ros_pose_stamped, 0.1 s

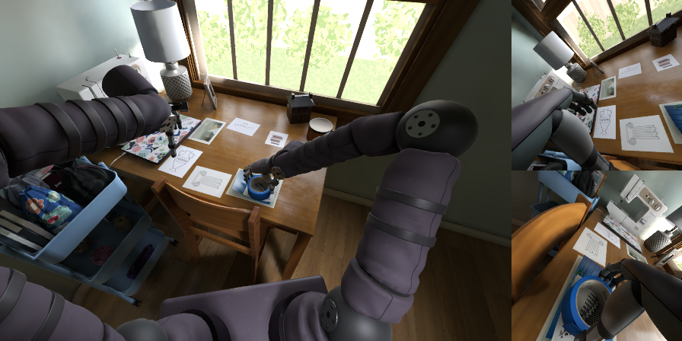R 549 -102 37, 0 0 -100, 61 79 0, 96, tips 15 -11 141, 21 100 141, 4 100 141, -13 96 136, -27 98 120. L 585 168 291, 0 0 -100, -100 0 0, 114, tips 15 24 137, 21 -109 141, 4 -109 141, -13 -110 136, -28 -111 118. Camera 49 -11 730, 64 -9 -76, -14 -99 0
right_pose: {position: {x: 0.5488, y: -0.1021, z: 0.0367}, orientation: {x: -0.323, y: -0.946, z: 0.000, w: 0.001}}
right_gripper: {position: 0.0960}
right_thumb: {thumb_x: 0.0146, thumb_y: -0.0108, thumb_z: 0.1406}
right_index: {index_x: 0.0210, index_y: 0.1005, index_z: 0.1410}
right_middle: {middle_x: 0.0038, middle_y: 0.1000, middle_z: 0.1409}
right_ring: {ring_x: -0.0127, ring_y: 0.0959, ring_z: 0.1360}
right_little: {little_x: -0.0272, little_y: 0.0984, little_z: 0.1204}
left_pose: {position: {x: 0.5854, y: 0.1683, z: 0.2912}, orientation: {x: 0.707, y: -0.707, z: -0.001, w: 0.000}}
left_gripper: {position: 0.1142}
left_thumb: {thumb_x: 0.0150, thumb_y: 0.0244, thumb_z: 0.1374}
left_index: {index_x: 0.0211, index_y: -0.1093, index_z: 0.1406}
left_middle: {middle_x: 0.0040, middle_y: -0.1093, middle_z: 0.1405}
left_ring: {ring_x: -0.0126, ring_y: -0.1100, ring_z: 0.1359}
left_little: {little_x: -0.0280, little_y: -0.1111, little_z: 0.1181}

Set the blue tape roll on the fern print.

right_pose: {position: {x: 0.5487, y: -0.1023, z: 0.0364}, orientation: {x: -0.323, y: -0.946, z: 0.000, w: 0.001}}
right_gripper: {position: 0.1012}
right_thumb: {thumb_x: 0.0147, thumb_y: -0.0138, thumb_z: 0.1406}
right_index: {index_x: 0.0210, index_y: 0.1045, index_z: 0.1410}
right_middle: {middle_x: 0.0038, middle_y: 0.1041, middle_z: 0.1409}
right_ring: {ring_x: -0.0127, ring_y: 0.1009, ring_z: 0.1360}
right_little: {little_x: -0.0272, little_y: 0.1035, little_z: 0.1204}
left_pose: {position: {x: 0.5854, y: 0.1681, z: 0.2912}, orientation: {x: 0.707, y: -0.707, z: -0.001, w: 0.000}}
